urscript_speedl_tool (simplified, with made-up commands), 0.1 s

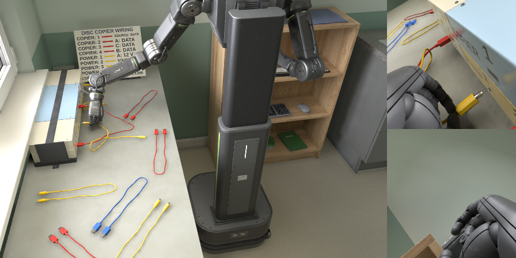R 249 736 1676, -42 49 76, -46 -84 29, 12, tips 14 22 90, 14 57 91, 5 36 62, -8 33 56, -18 33 50. L -464 958 1257, -25 97 -6, -22 0 98, 0, tips 14 -32 91, 16 -44 92, 6 -38 54, -9 -36 48, -18 -35 43. Base. Camera 1783, 0 62 79, 100 -1 0

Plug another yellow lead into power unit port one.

right: speedl(in_tool([0.000, 0.000, 0.000, 0.00, 0.00, 0.00]), a=5)
right: rq_move(215)
right: set_thumb([0.000, 0.000, 0.000])
right: set_index([0.000, 0.000, 0.000])
right: set_middle([0.000, 0.000, 0.000])
right: set_ring([0.000, 0.000, 0.000])
right: set_little([0.000, 0.000, 0.000])
left: speedl(in_tool([0.019, 0.002, 0.002, 0.00, 0.00, 0.00]), a=5)
left: rq_move(255)
left: set_thumb([0.000, 0.000, 0.000])
left: set_index([0.000, 0.000, 0.000])
left: set_middle([0.000, 0.000, 0.000])
left: set_ring([0.000, 0.000, 0.000])
left: set_little([0.000, 0.000, 0.000])
set_base([0.000, 0.000, 0.00])
